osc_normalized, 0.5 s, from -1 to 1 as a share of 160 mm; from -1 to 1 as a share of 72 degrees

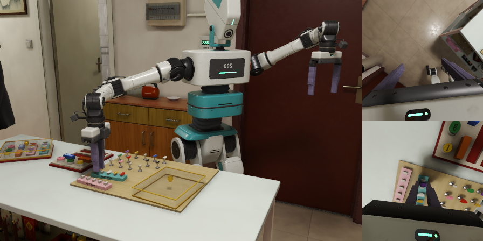R 295 -681 46, 0 0 -100, -72 70 0, 25. L 521 235 313, 0 0 -100, 0 -100 0, 128. Base. Camera 1497 -923 538, -87 43 -25, 44 90 0

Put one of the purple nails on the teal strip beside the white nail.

[0.004, -0.003, 0.039, 0.000, 0.000, 0.000, 0.66, 0.000, 0.000, 0.000, 0.000, 0.000, 0.000, -1.00, 0.000, 0.000, 0.000]
